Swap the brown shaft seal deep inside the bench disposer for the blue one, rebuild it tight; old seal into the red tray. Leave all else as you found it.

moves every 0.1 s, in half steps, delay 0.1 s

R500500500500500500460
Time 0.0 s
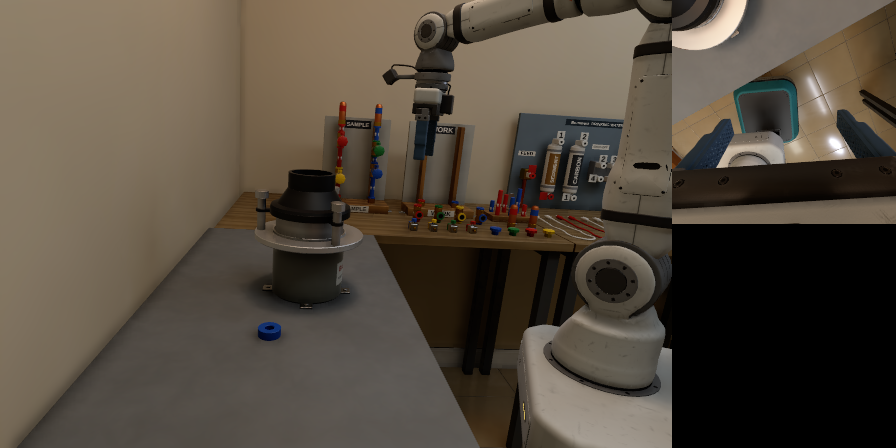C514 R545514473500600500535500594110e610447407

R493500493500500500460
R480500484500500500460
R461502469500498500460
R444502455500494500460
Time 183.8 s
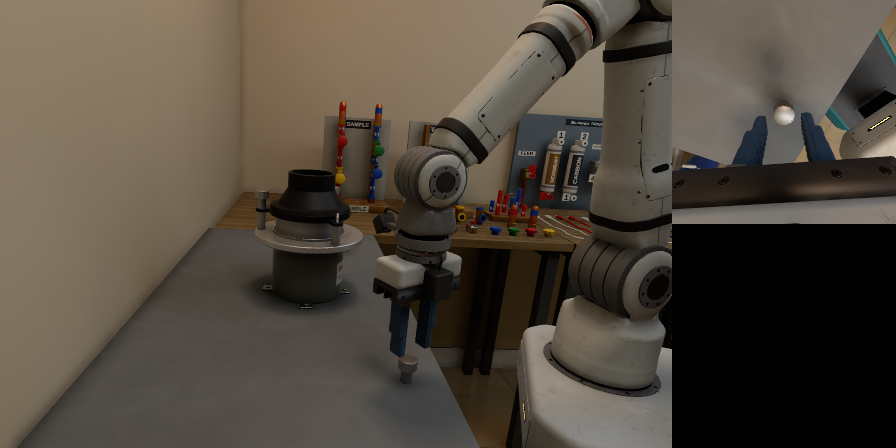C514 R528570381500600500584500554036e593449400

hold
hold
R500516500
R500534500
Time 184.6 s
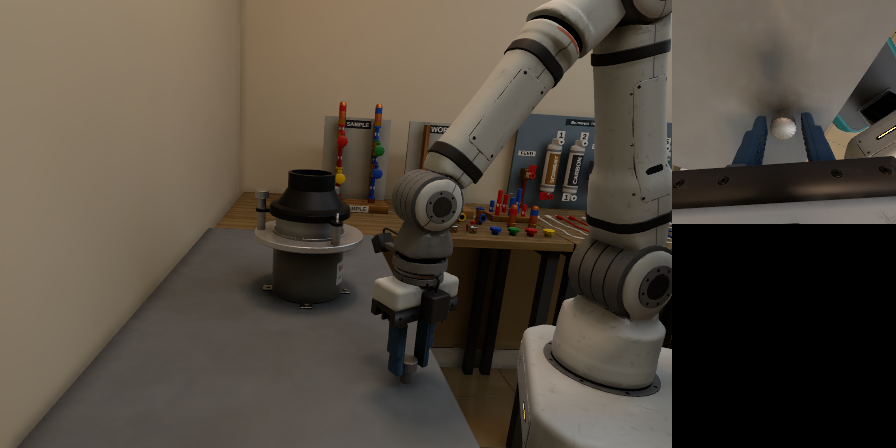C514 R528578381500600500584500554036e588450399

hold
hold
R500500500500500500464
hold
hold
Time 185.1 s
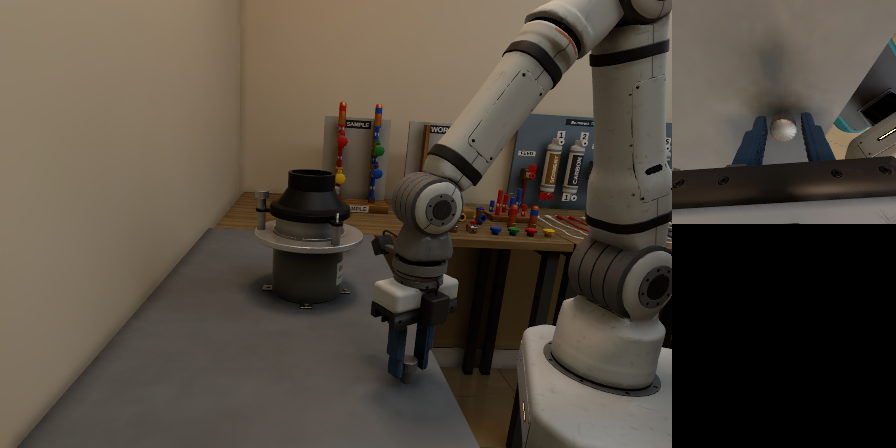C514 R528579381500600500584500554036e587450399

hold
hold
hold
R500496500
R499484502
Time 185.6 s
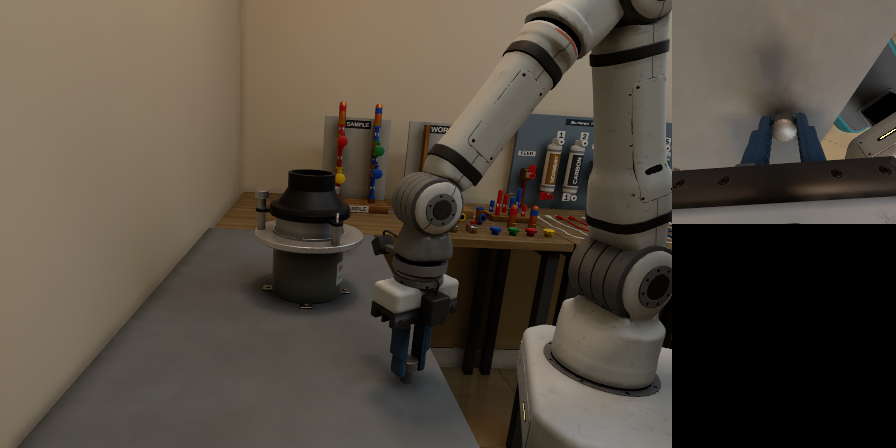C514 R528579381500600500584500554024e587450399

R498466506500496500500
R491448520500482500500
R481432538500466500500
R471422557500438500500
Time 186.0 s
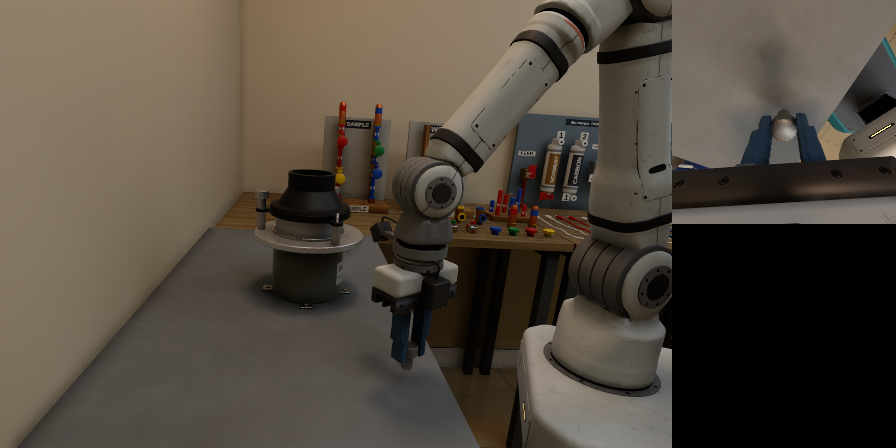C514 R527572383500600500581500559024e592449401

R464416570500412500500
R462418578502400501500
R460420584502396501500
R459422586502396501500
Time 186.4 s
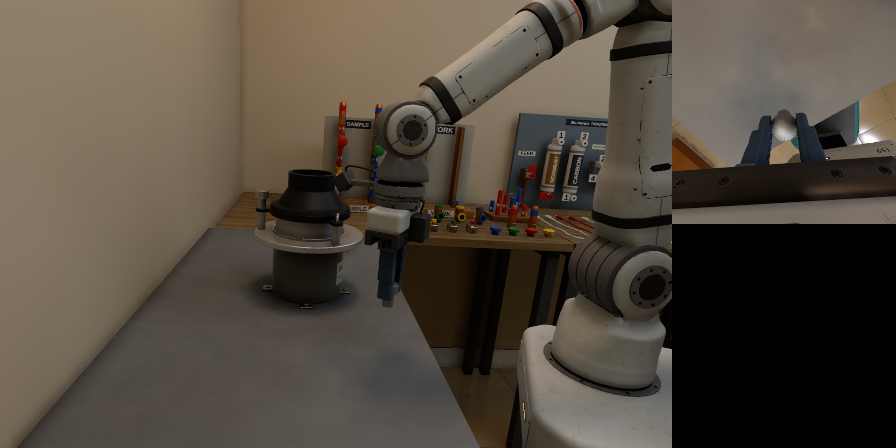C514 R520555397500600499536501593024e599448405

R458426587502396501500
R456430589503396499500
R454432592503396499500
R455442591502408501500
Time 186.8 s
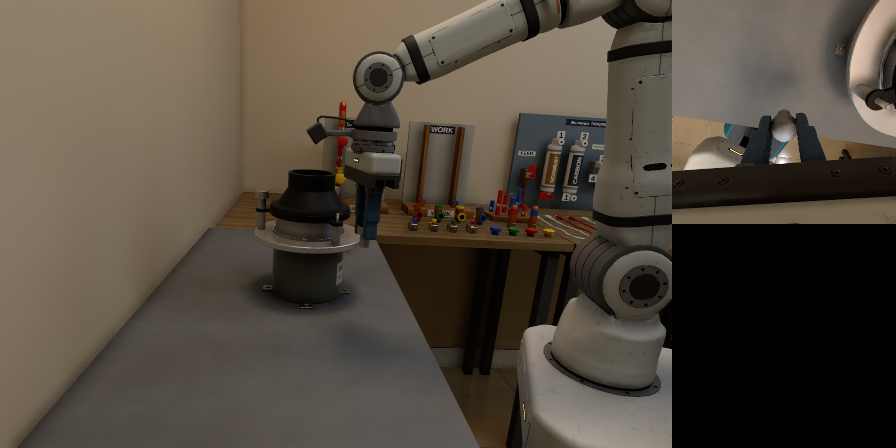C514 R511537418500600500453500588024e596448408

R459454586500426500500
R469480563500454500500
R480502540502478501500
R492508519
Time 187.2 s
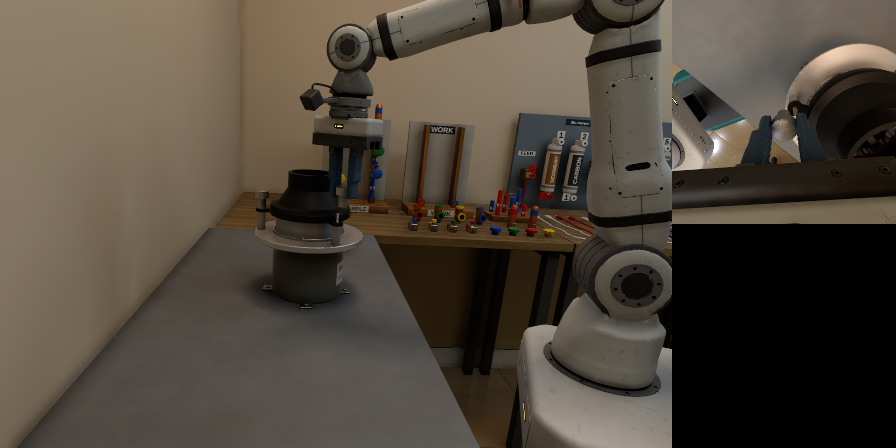C514 R503529433501600499419501559024e591449411

hold
hold
hold
R499504497
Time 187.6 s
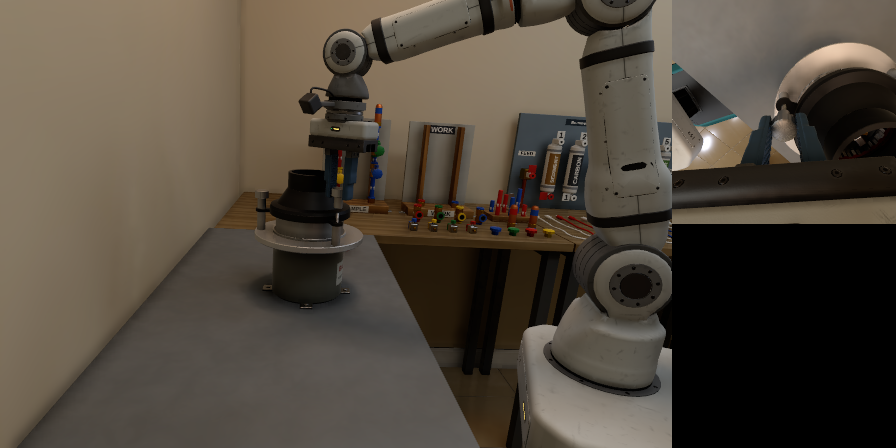C514 R502530436500600500418500557024e589449412

R498508499
R498514499
R500516500
R501516498
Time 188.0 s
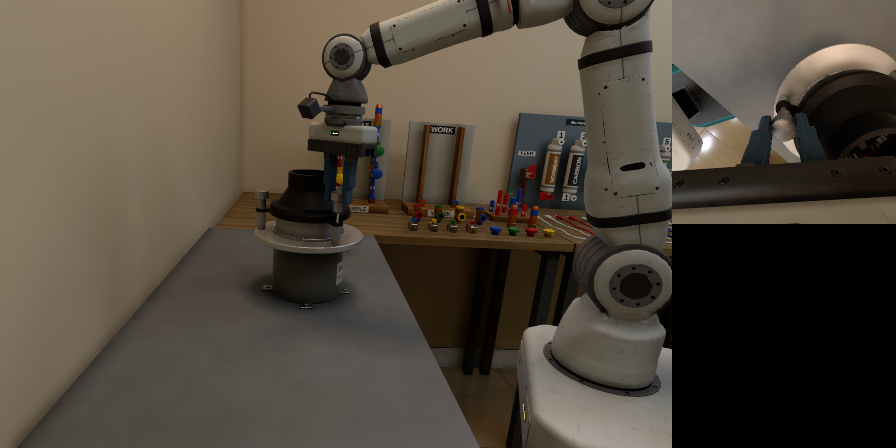C514 R502533435500600500418500557024e588450412

R501516498
R500514500
R500512500500504500500
R500506500500522500500
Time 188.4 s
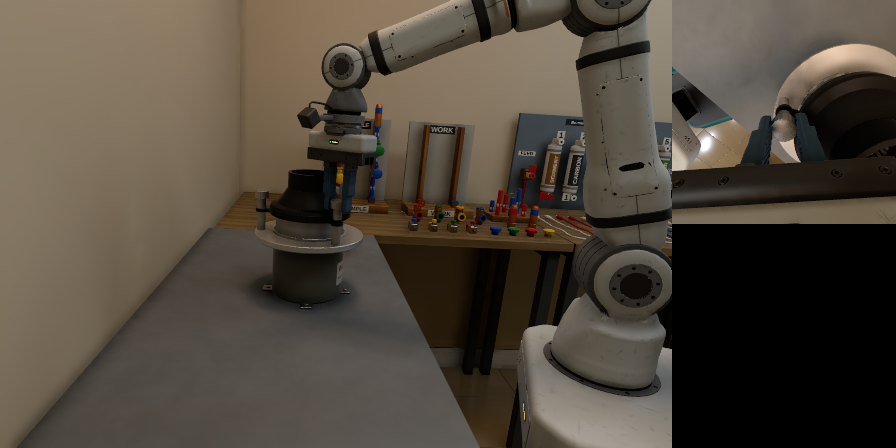C514 R502536435500600500418500557025e588450412

R500506500500542500500
R500506500500552500500
R500506500498550499500
R500506500500532500500
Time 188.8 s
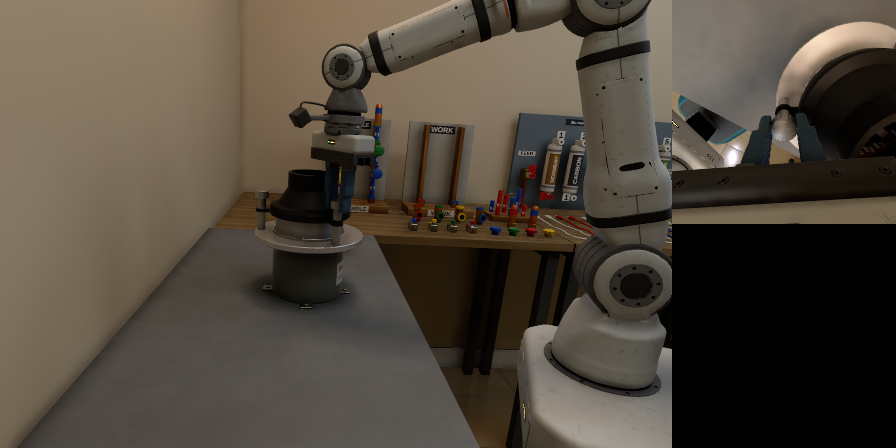C514 R502536435500600500441500581024e588450412

R500506500500514500500
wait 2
R500504500500500500511
hold
R500502500
R503502499
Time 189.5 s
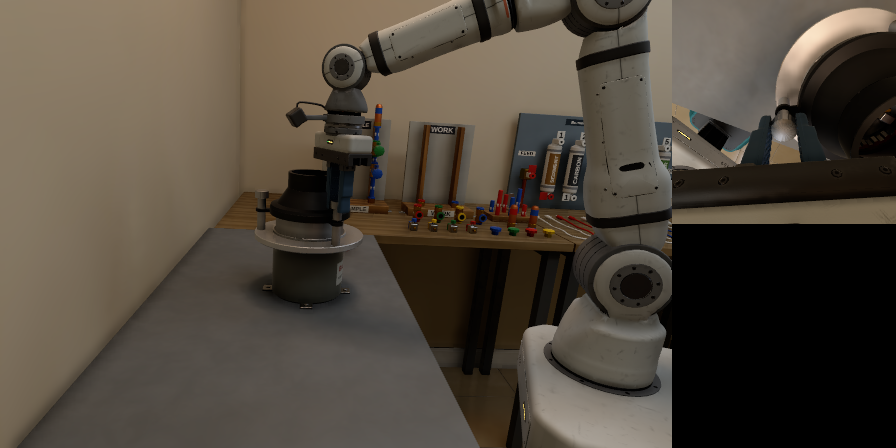C514 R502536435500600500446500584024e588450412

R521504502
R540504501
R546500483
R537500460
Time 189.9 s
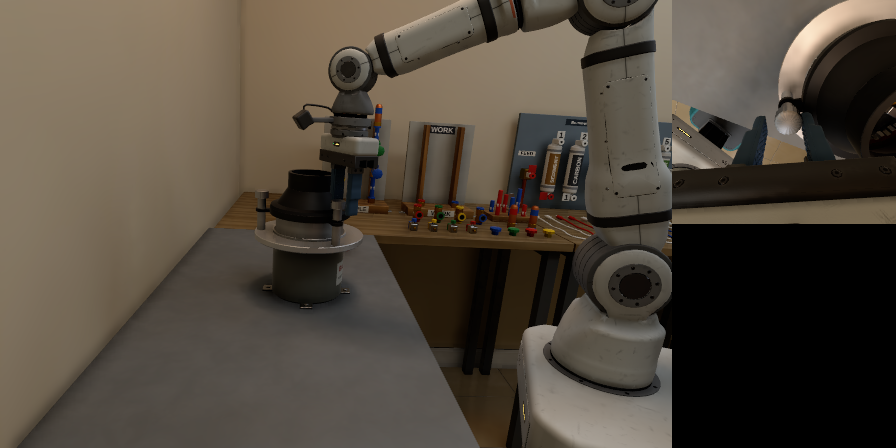C514 R506536436499600500446500584037e591449412

R506500448
R477500460
R456500472
R452498485
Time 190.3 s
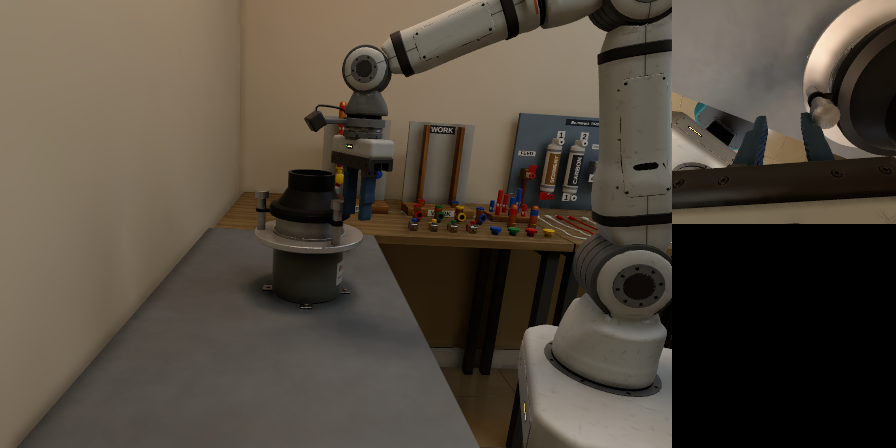C514 R508537427500600500447500584035e593449409

R456498511
R463498540
R492498550
R526498544
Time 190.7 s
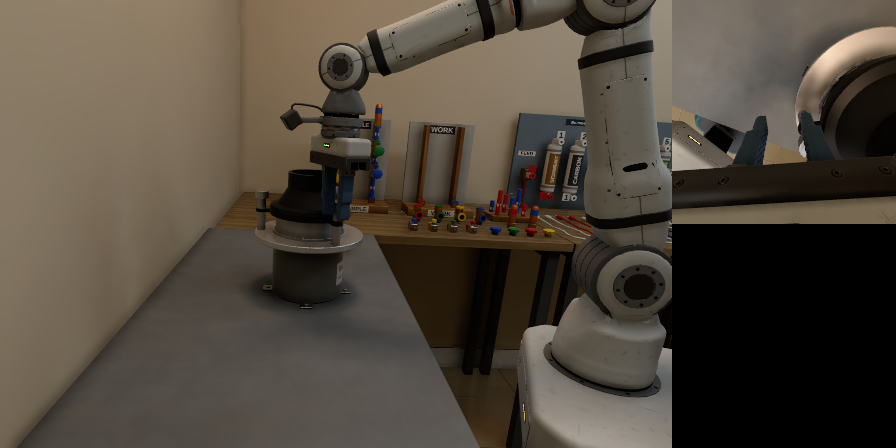C514 R499537430500600499446500584036e587450411

R546498532
R548496515
R542498488
R537496460499500497500
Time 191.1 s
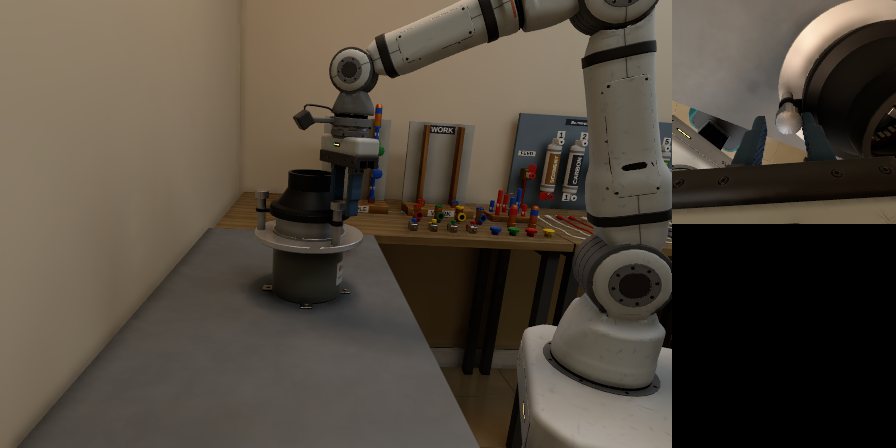C514 R506537436499600500446499584037e591449411

R509496448
R477500460
R458500474
R452500485
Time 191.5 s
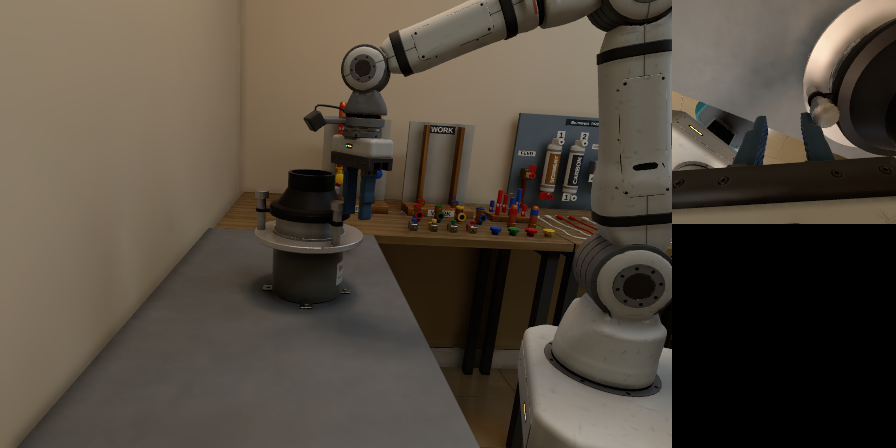C514 R508536427501600500446500584035e593449409

R456498511
R463498540
R492498550
R526498544
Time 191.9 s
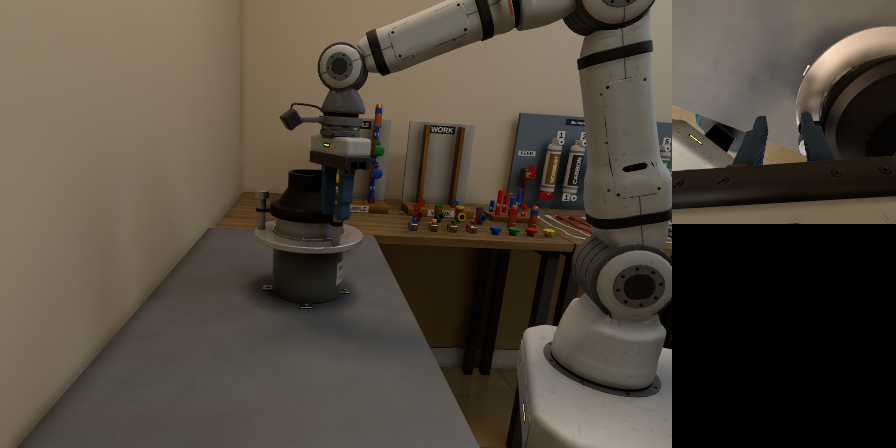C514 R500536428500600499446501584035e587450411

R548498533
R549498517
R542498488
R537496460
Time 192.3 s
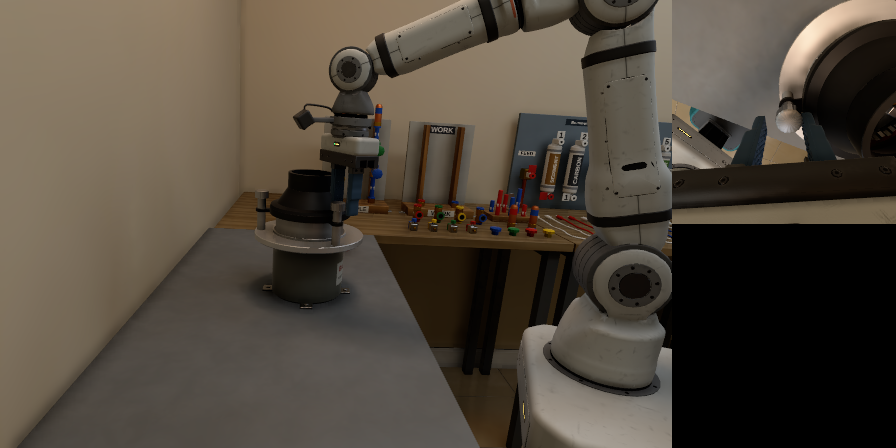C514 R506537436500600500446500584037e591449412

R509496444
R481498450
R457498464
R451500476
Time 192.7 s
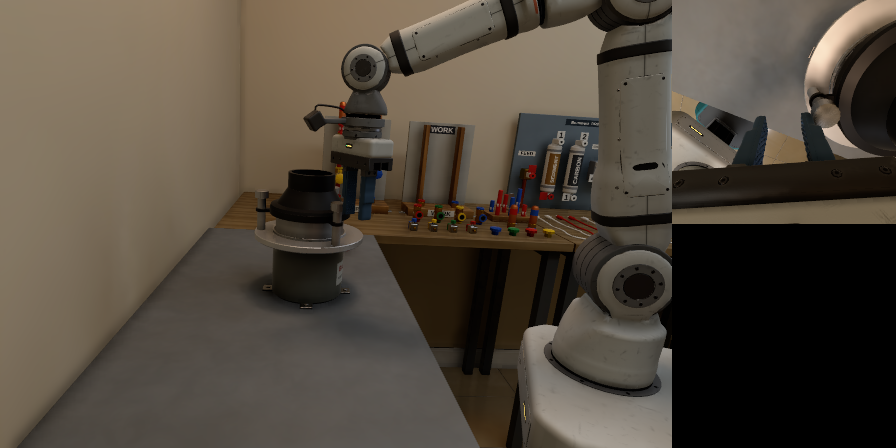C514 R509536427500600500446500584035e595448409

R451500515
R459500550
R491500559
R523500545
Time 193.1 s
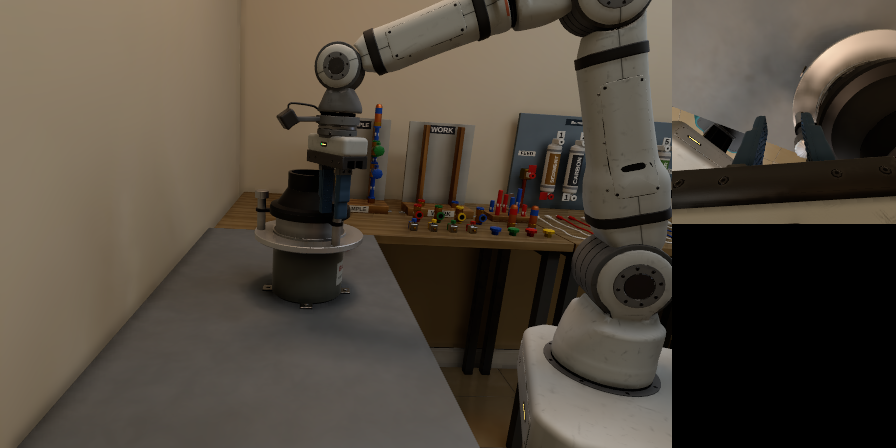C514 R499536429501600500446501584035e585450411

R526498522
hold
hold
hold
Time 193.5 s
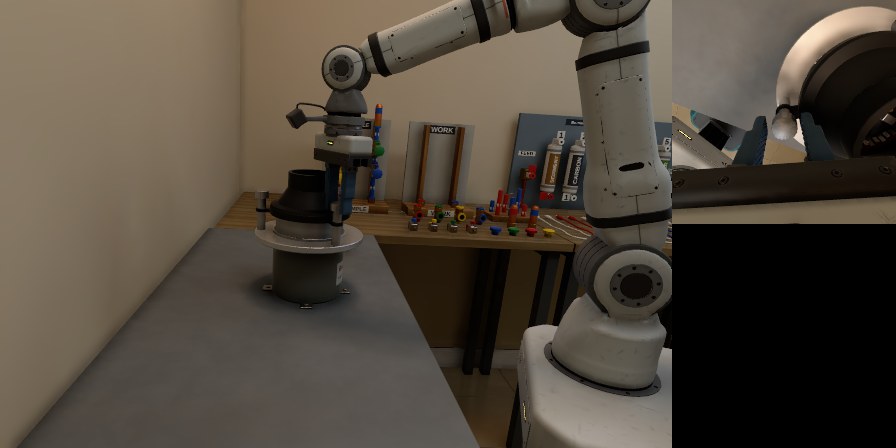C514 R502536435500600500446500584035e587450412

R502498501500500500480
hold
hold
hold
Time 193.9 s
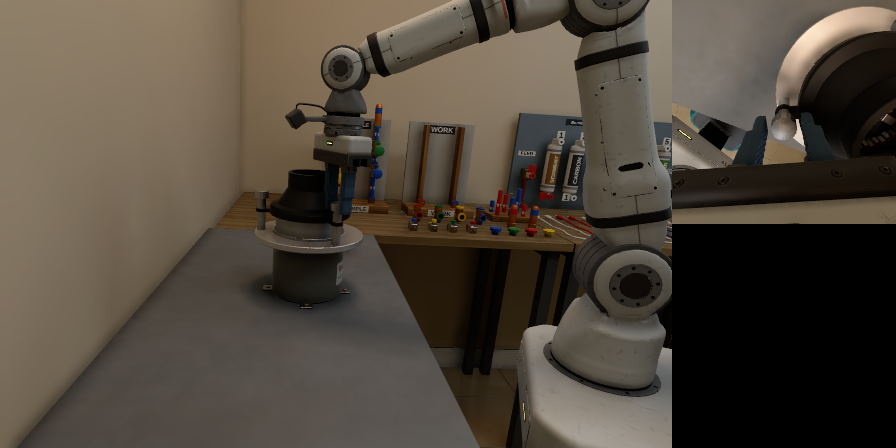C514 R502536435500600500446500584031e587450412

hold
hold
R500500500500508500500
R500500500500546500500
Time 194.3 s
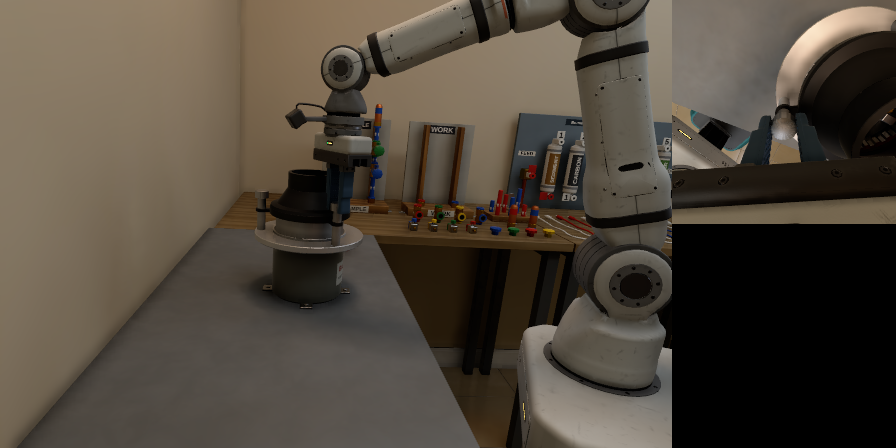C514 R502536435500600500446501584025e587450412

R500500500500588500500
R500500500500608500500
R500500500500612500500
R500500500500612500500
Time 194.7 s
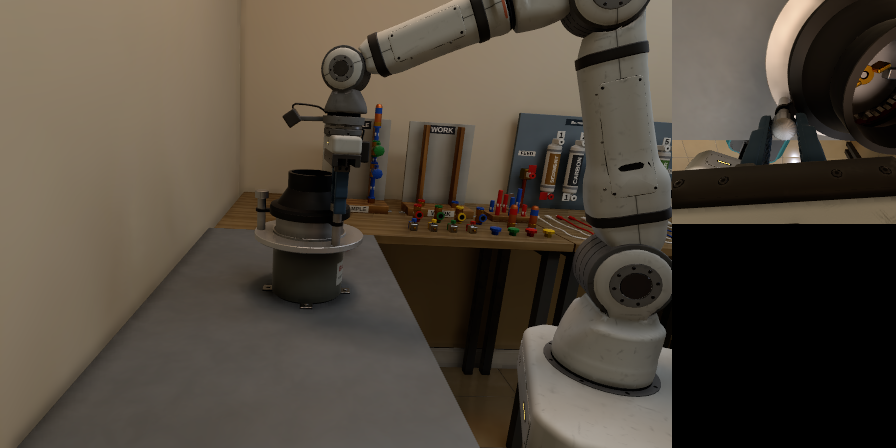C514 R502536435500600500497500600024e587450412

R500500500500612500500
R500500500500612500500
R500500500500614500500
R500500500500616500500
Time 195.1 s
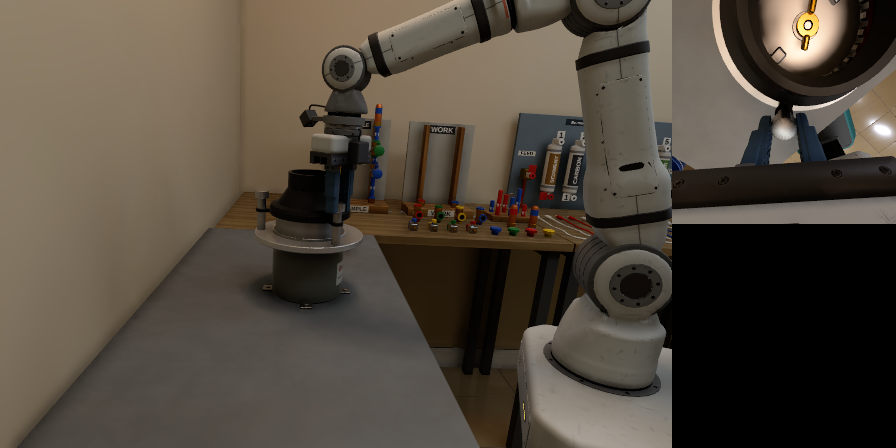C514 R502536435500600500570500571025e588450412

R500500500500616500500
R500500500500616500500
R500500500500608500500
R500500500500570500500
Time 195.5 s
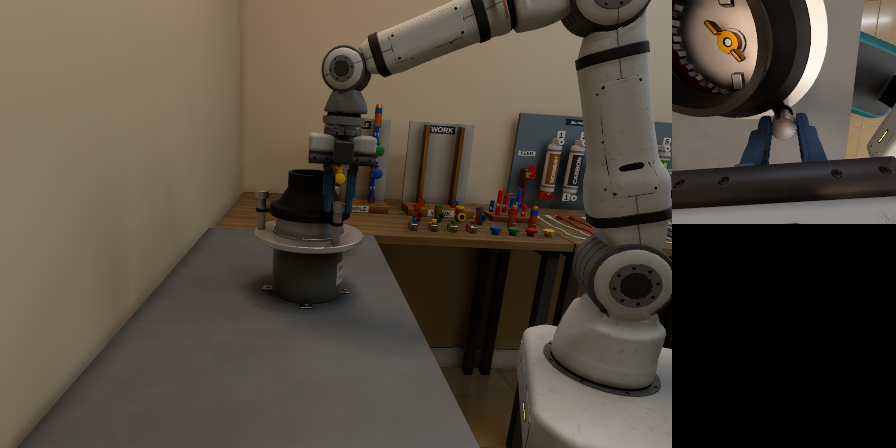C514 R502536435500600500599500487026e588450412

R500500500500530500500
hold
hold
R500498500499502502511
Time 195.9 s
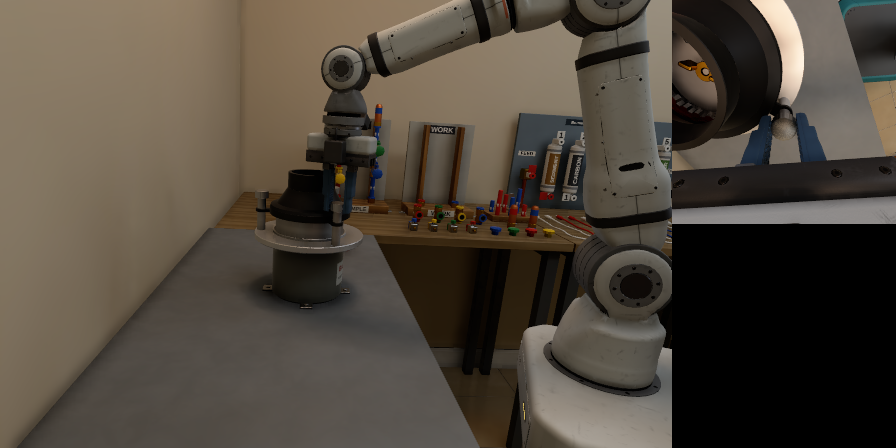C514 R502536435500600500594500467025e587450412

hold
R500496500
R500494500500502500500
R500480500
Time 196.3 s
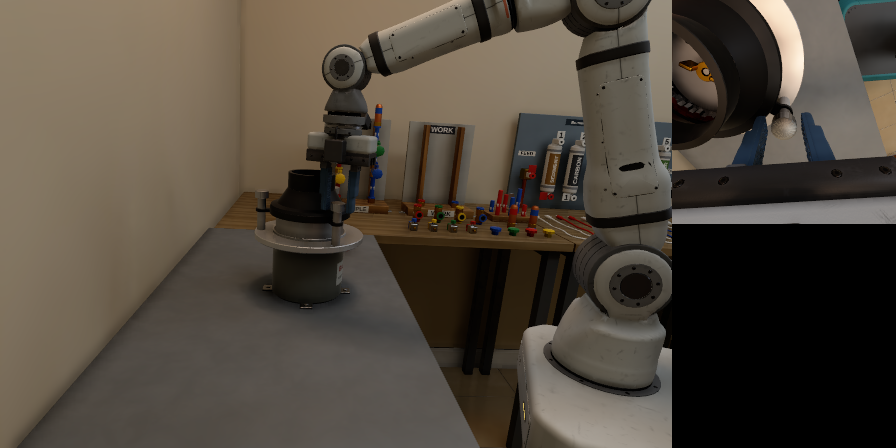C514 R502536435500600500594500466036e588450412

R501464498
R502440497
R505426493
R508434488
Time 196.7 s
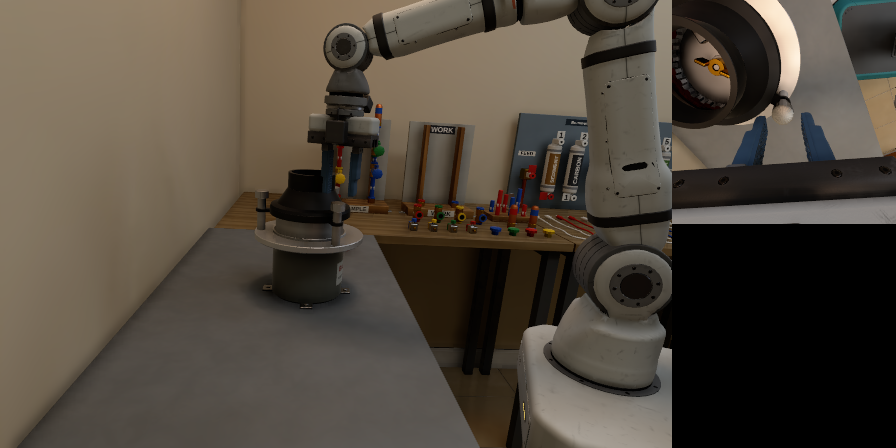C514 R502526435500600500594500465036e590449412

R511452483
R508476488
R502492497
R500500500
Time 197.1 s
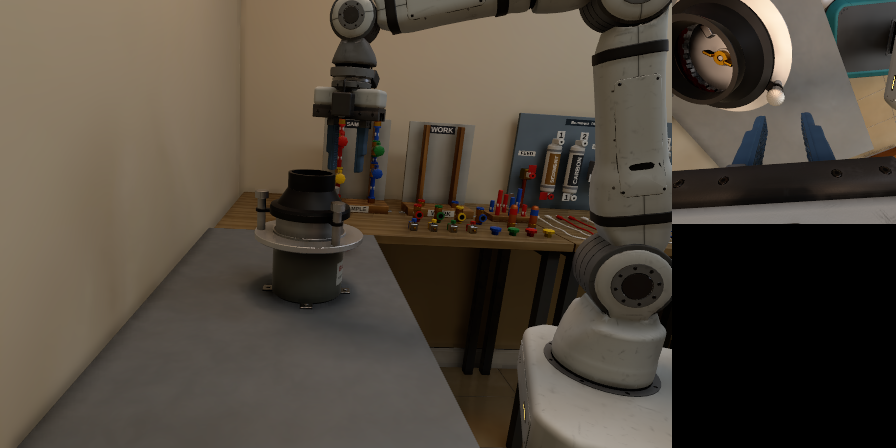C514 R504518432500600500594500466036e594448410

hold
R502498497500498500540
R511494491500490500540
R520486482500478500540
R531480473500458500540
